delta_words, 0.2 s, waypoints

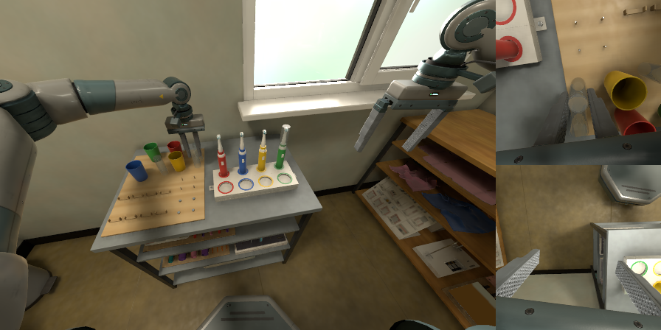R 380 285 366, 0 100 0, -100 0 -1, 128. L -227 457 537, 0 100 0, -98 0 -19, 31. Base. Camera 1324, 0 70 71, 100 0 0

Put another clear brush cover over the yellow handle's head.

R right 0 L right 19 up 49 near 3 tipaway 0 close 6 B500500500
